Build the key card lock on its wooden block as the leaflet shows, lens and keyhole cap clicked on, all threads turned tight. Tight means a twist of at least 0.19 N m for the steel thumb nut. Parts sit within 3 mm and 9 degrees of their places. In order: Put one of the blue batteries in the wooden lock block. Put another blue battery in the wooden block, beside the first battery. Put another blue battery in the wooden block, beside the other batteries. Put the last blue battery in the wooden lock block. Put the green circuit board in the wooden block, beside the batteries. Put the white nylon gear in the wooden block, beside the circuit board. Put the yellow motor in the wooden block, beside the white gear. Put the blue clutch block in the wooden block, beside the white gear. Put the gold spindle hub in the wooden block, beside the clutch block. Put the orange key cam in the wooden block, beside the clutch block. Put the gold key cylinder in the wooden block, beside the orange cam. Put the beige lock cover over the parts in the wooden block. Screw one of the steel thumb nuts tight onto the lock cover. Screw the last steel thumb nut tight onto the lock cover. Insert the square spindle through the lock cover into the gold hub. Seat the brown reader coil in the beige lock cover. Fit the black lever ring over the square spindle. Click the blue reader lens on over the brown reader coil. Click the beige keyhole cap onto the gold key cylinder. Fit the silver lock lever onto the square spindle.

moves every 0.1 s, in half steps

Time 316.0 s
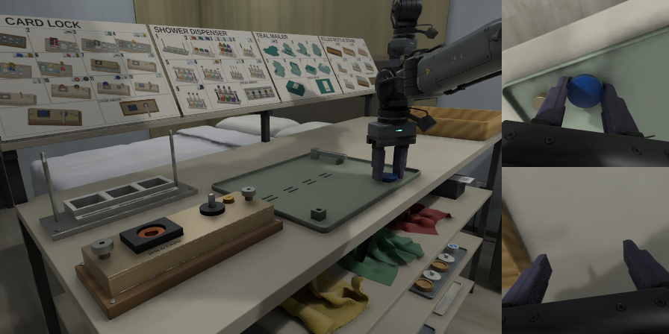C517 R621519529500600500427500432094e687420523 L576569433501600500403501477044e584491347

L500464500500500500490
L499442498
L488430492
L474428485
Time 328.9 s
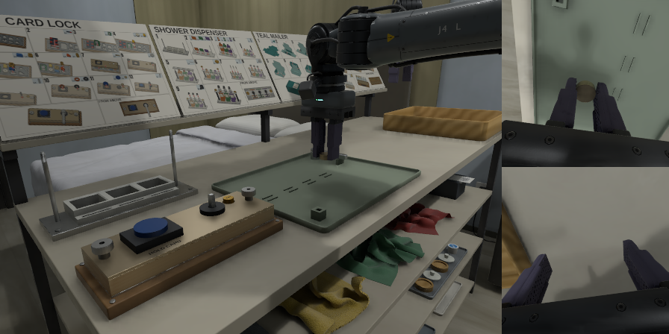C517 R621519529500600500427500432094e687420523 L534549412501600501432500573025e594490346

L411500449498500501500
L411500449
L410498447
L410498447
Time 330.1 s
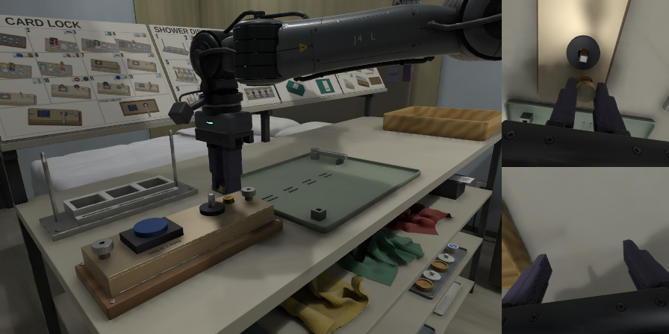C517 R621519529500600500427500432094e687420523 L485554383500600500432500573025e570491360

L501516502
hold
hold
L503500500
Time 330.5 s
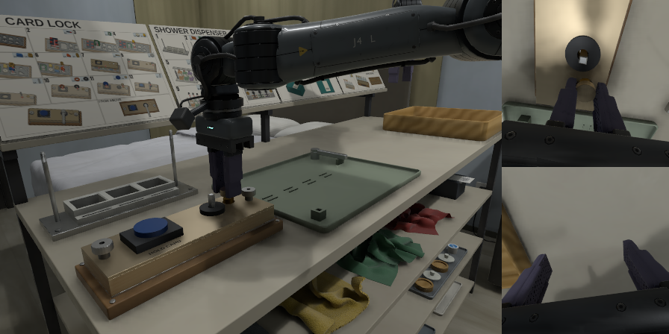C517 R621519529500600500427500432094e687420523 L485555383500600500432500573025e570491359

hold
hold
hold
L498506501
L498510501
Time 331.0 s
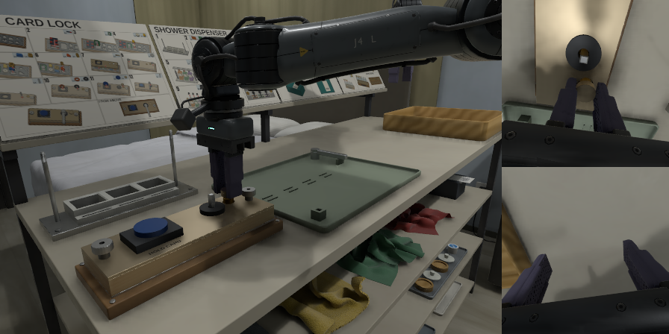C517 R621519529500600500427500432094e687420523 L485556384500600500432500573025e570491358

L499512498
L499514498
L500514500
L503514500
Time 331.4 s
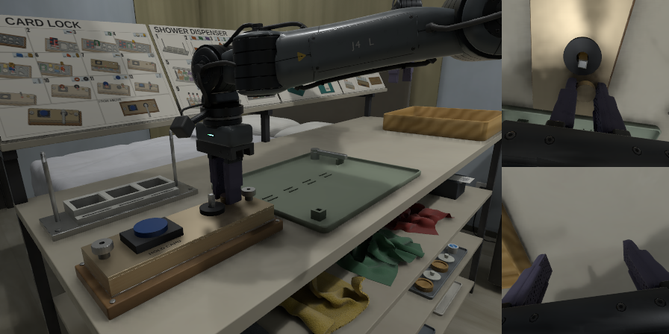C517 R621519529500600500427500432094e687420523 L485558383500600500432500573025e569491358

L504516499e509502495
L504520499
hold
hold
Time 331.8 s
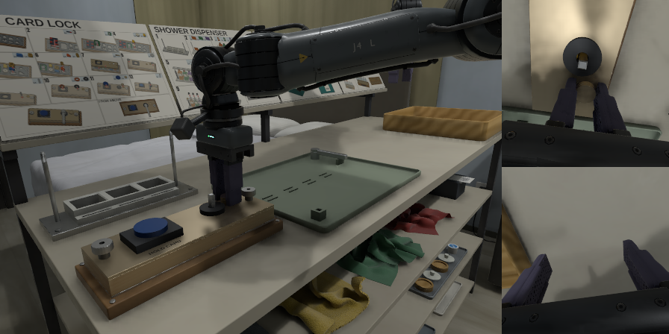C517 R620519529500600500427500432094e687420523 L485559383500600500432500573025e569491358

L504514499
L503510500
L503508500
L501504502
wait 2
L501504502500500500510
L501504502500500500507
hold
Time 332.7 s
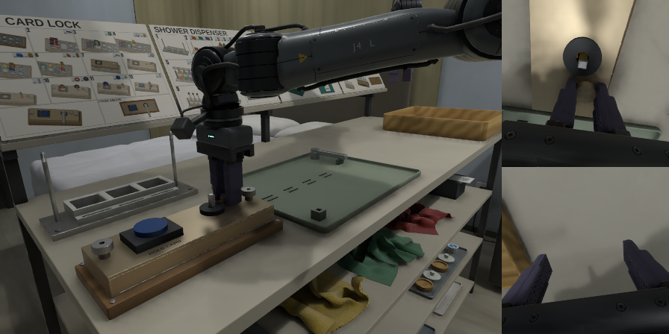C517 R621519529500600500427500432094e687420523 L485559384500600500432500573030e569491358

hold
hold
hold
L500494500
L500482500
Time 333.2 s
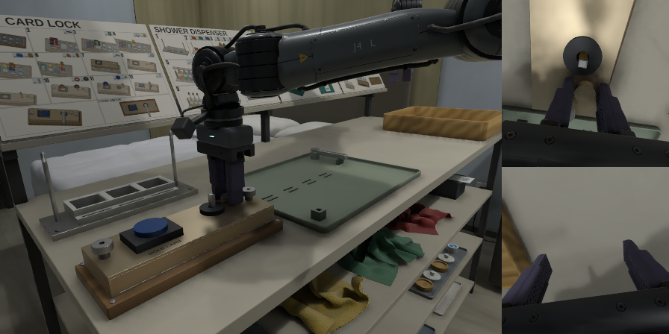C517 R621519529500600500427500432094e687420523 L485558384500600500432500573032e569491358

L500464500
L501442502
L512444518500492500500
L531468550500480500500
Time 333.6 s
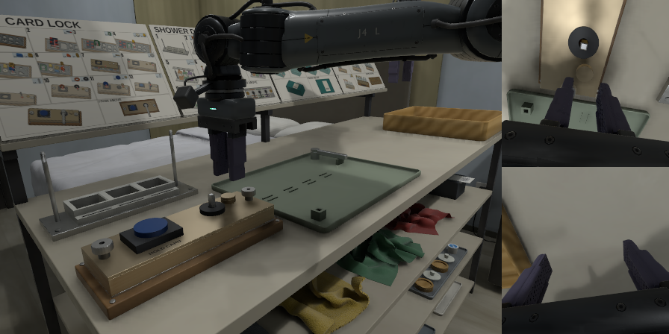C517 R620519529500600500427500432094e687420523 L487547387500600500428500570032e572492361

L546488568500470500500
L550498573500466500500
L536500556500474500500
L515500524500488500500
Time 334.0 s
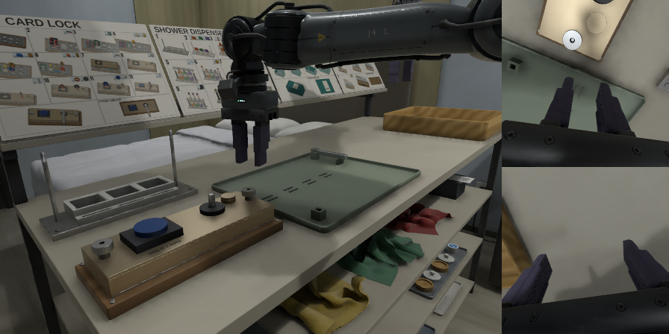C517 R621519529500600500427500432094e687420523 L496547400499600500416500554032e577492360

Le497498513
hold
Le494498518
hold
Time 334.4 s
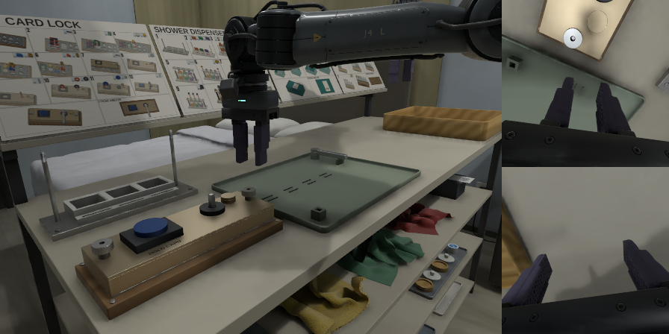C517 R621519529500600500427500432094e687420523 L496547400499600500415499553032e576491362

Le490498519
hold
L505500509500496500497e491498518
L524500535499484498500
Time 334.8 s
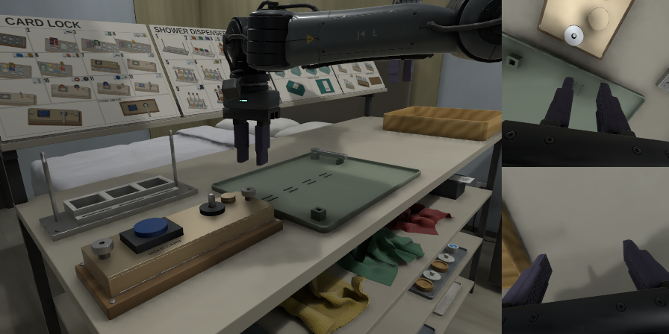C517 R621519529500600500427500432094e687420523 L497547402499600500414499551032e574491366

L541500562499470498500
L550500573500466500500
L549500571501466502500
L547500573502464499500
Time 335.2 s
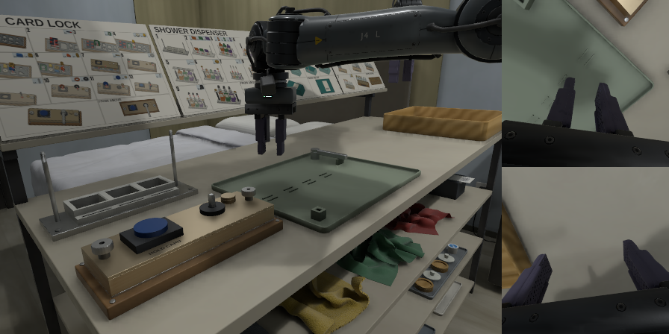C517 R621519529500600500427500432094e687420523 L506547416499600499405499530029e576492365

L548500574502464499500
L547500575500466500500
L547502573500466500500
L547500573502466499500
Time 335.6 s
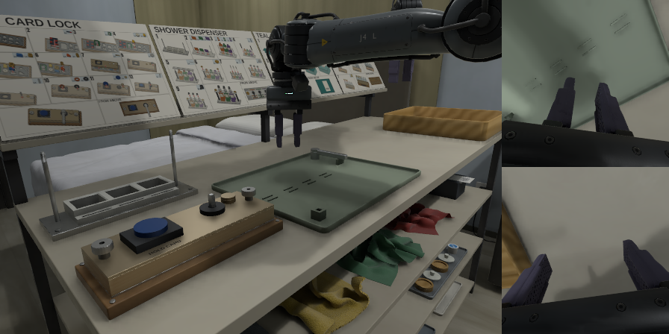C517 R621519529500600500427500432094e687420523 L518547434500600499400500499029e575491366

L548498574503466500500
L548500574501464502500
L549500571500464500500
L547500573502466499500
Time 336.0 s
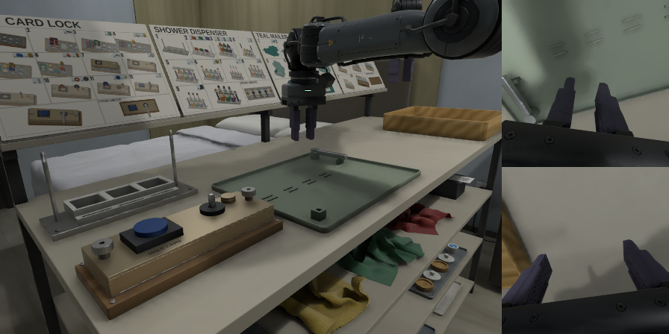C517 R621519529500600500427500432094e687420523 L529547450500600499404499472029e572491371

L548500574502466499500
L548500574500466500500
L548498574500466500500
L548498574502466499500
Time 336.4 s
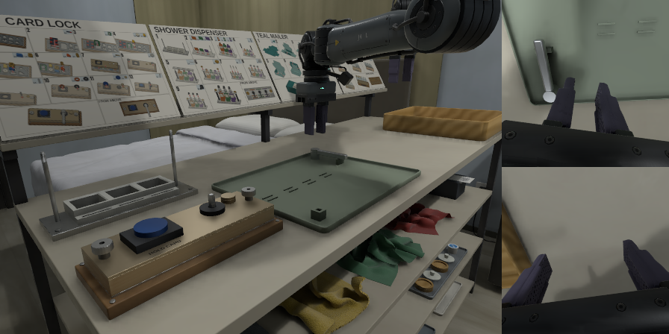C517 R621519529500600500427500432094e687420523 L538547465500600499413499451029e570488381

L547502570502466499500
L544514565500472500500
L536528556501480502500
L521544532501488502500
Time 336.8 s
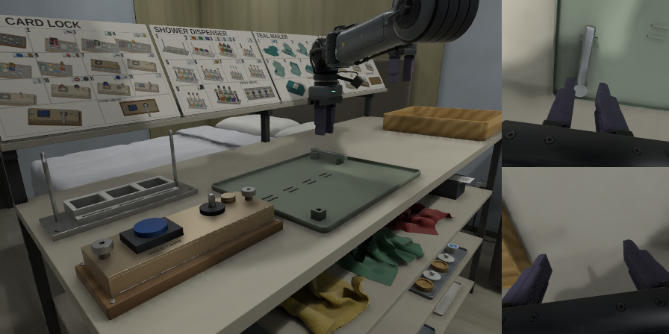C517 R621519529500600500427500432094e687420523 L549551481500600500427499432029e570484393

L508552509e493490516
L499544498e491494508
L497528500
L500514500
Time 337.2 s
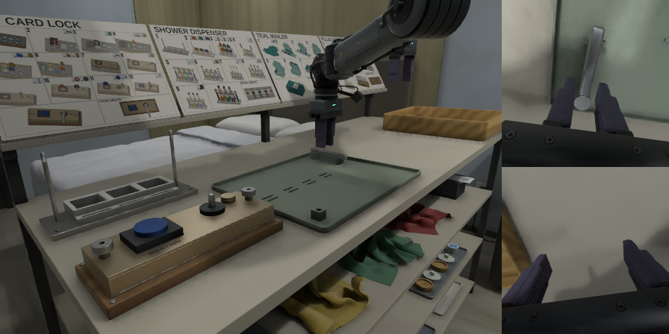C517 R621519529500600500427500432094e687420523 L549560481499600499427499431029e568482396

hold
hold
L499506498
L499514498502500499500
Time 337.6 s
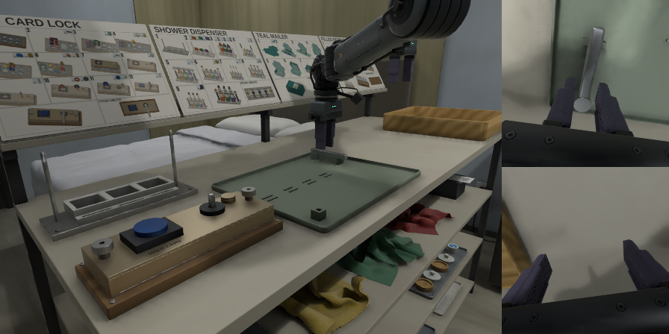C517 R621519529500600500427500432094e687420523 L549560481500600500427499432029e568482396

L499520498
L499524498
L500520500
L498516501
